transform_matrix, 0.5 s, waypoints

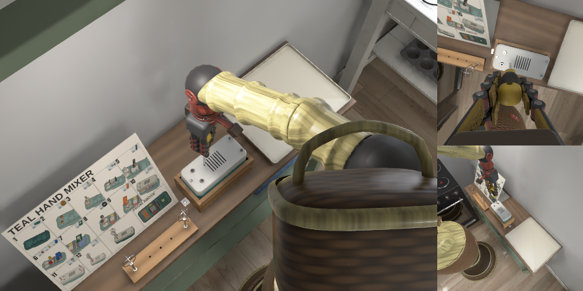R 452 209 338, 1 3 -100, 62 -78 -1, 30. Base. Camera -38 339 1439, 39 -13 -91, -33 -94 -1
matrix: 0.783 0.622 0.013 0.452 0.622 -0.783 0.028 0.209 0.028 -0.014 -1.000 0.338; gripper: 0.030
base: 0.000 0.000 0.000

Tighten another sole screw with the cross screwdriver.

matrix: -0.198 0.980 -0.004 0.465 0.980 0.198 0.020 0.160 0.020 0.000 -1.000 0.340; gripper: 0.021
